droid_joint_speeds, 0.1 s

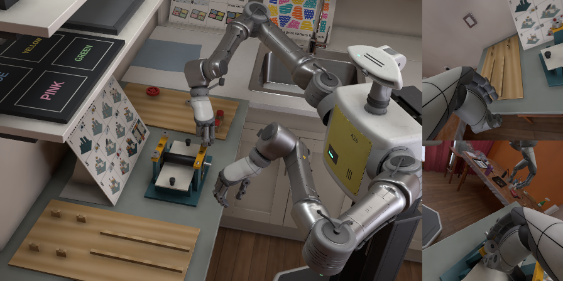R joints 95 93 -90 126 130 -50 -44, 492 -278 144, 0 0 -100, 11 99 0, 30, tips 15 28 134, 26 74 135, 7 73 135, -11 45 65. L joints 82 50 -63 140 61 -101 101, 526 58 183, 0 -1 -100, -100 2 0, 30, tips 15 -28 134, 25 -74 135, 7 -73 135, -11 -74 131. Torso joints 728. Base. Camera 1001 1096 1235, -29 -75 -60, -95 32 6

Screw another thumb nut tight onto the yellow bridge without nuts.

[-0.23, -0.62, 0.41, -0.69, 0.47, -1.45, -1.87, 0.70, 0.000, 0.000, 0.000, 0.000, 0.000, 0.000, 0.000, 0.000, 0.000, 0.000, 0.000, 0.000, 0.00, 0.00, 0.00, 0.02, 0.01, -0.01, 0.01, 0.72, 0.000, 0.000, 0.000, 0.000, 0.000, 0.000, 0.000, 0.000, 0.000, 0.000, 0.000, 0.000, 0.000, 0.000, 0.000, 0.00]
